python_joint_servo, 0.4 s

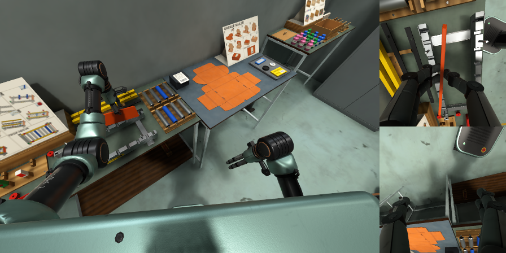R joints -19 19 140 17 -107 -93, 333 -270 130, 21 0 -98, -30 95 -7, 126, tips 0 -75 146, 12 74 147, -12 74 147. L joints 44 10 67 7 -111 13, 618 321 178, 0 1 -100, -95 -30 0, 0, tips 0 7 145, 12 -9 146, -12 -9 146. Torso joints 891. Base. Camera 124 -5 731, 55 -5 -83, -8 -100 0
right.servo_j([-0.329, 0.328, 2.441, 0.291, -1.866, -1.623])
right.gripper.move(0.126)
right.move_thumb(0.000, -0.075, 0.146)
right.move_index(0.012, 0.074, 0.147)
right.move_middle(-0.012, 0.074, 0.147)
left.servo_j([0.776, 0.173, 1.161, 0.125, -1.944, 0.225])
left.gripper.move(0.000)
left.move_thumb(0.000, 0.007, 0.145)
left.move_index(0.012, -0.009, 0.146)
left.move_middle(-0.012, -0.009, 0.146)
torso.move(0.891)
base.move(0.000, 0.000, 0.000)

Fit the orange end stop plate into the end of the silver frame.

right.servo_j([-0.330, 0.330, 2.441, 0.293, -1.865, -1.621])
left.servo_j([0.826, 0.071, 1.084, 0.023, -1.924, 0.837])
left.move_thumb(0.000, -0.023, 0.125)
left.move_index(0.012, 0.017, 0.131)
left.move_middle(-0.012, 0.018, 0.131)
